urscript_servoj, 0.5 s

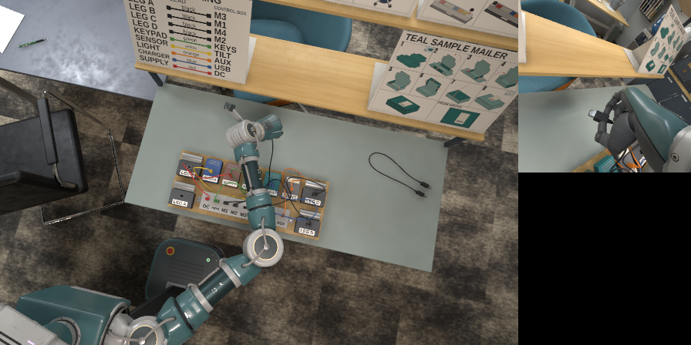R joints 74 42 -79 69 43 -75 78, 702 -309 1050, 1 3 -100, 72 -69 -1, 5, tips 19 32 107, 18 60 109, 6 45 62, -10 43 56, -22 42 51. Torso joints 846. Base. Camera 375 -365 2155, 16 4 -99, 23 -97 -1
servoj([1.2860, 0.7248, -1.3717, 1.2103, 0.7541, -1.3018, 1.3534])
rq_move(241)
set_thumb([0.019, 0.032, 0.107])
set_index([0.018, 0.060, 0.109])
set_middle([0.006, 0.045, 0.062])
set_ring([-0.010, 0.043, 0.056])
set_little([-0.022, 0.042, 0.051])
set_torso([0.846])
set_base([0.000, 0.000, 0.0000])

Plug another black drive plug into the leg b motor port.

servoj([1.3501, 0.7180, -1.4541, 1.3935, 0.7600, -1.2823, 0.8576])
rq_move(255)
set_thumb([0.021, 0.057, 0.091])
set_index([0.023, 0.036, 0.091])
set_ring([-0.010, 0.044, 0.055])
set_base([0.000, 0.000, -0.0002])
